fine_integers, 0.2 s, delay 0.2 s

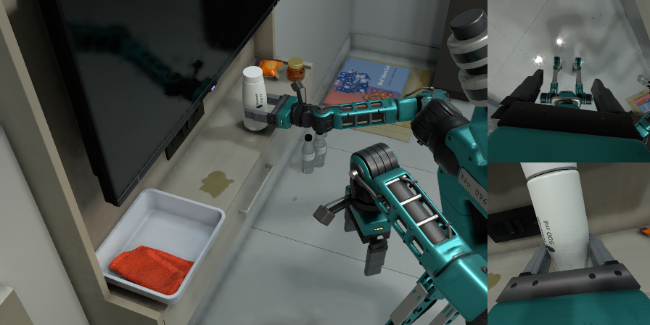R 303 -699 884, 67 -74 -8, -74 -67 0, 69. L 363 -1 1075, 0 -1 -100, -14 -99 1, 93. Camera 766 567 1946, -23 -69 -69, -93 36 -5
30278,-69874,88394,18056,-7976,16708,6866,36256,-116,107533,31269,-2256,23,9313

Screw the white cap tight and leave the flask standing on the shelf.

31605,-76300,87341,17258,-8856,15957,5457,36241,-88,107533,31273,-2256,17,9313
